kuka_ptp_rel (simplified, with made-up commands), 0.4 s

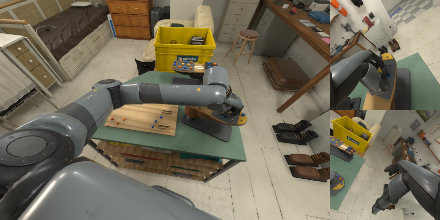R joints 61 91 -13 111 92 -99 38, 506 -336 1282, 0 0 -100, 100 0 0, 96, tips 17 -13 122, 29 106 123, 6 107 125, -18 107 121. L joints 58 33 -63 108 55 -62 19, 518 -107 903, 1 0 -100, -46 89 0, 0, tips 18 -36 105, 24 -49 107, 6 -44 70, -13 -40 62. Torso joints 620. Base. Head 21 53. Camera 120 26 1367, 57 22 -79, 36 -93 0

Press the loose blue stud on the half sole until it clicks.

R: PTP_REL {A1 0.05, A2 -0.12, A3 -0.11, A4 0.02, A5 -0.11, A6 0.02, A7 0.07}
L: PTP_REL {A1 0.56, A2 0.36, A3 0.65, A4 0.42, A5 1.35, A6 -0.93, A7 -0.07}
L: SET_thumb({thumb_x 0.6, thumb_y -0.7, thumb_z -0.1})
L: SET_index({index_x -0.1, index_y 0.0, index_z -0.4})
L: SET_middle({middle_x 0.0, middle_y -0.6, middle_z -1.9})
L: SET_ring({ring_x -0.1, ring_y -1.1, ring_z -1.1})
SET_base({forward 0.1, left 0.0, turn_left -0.04})
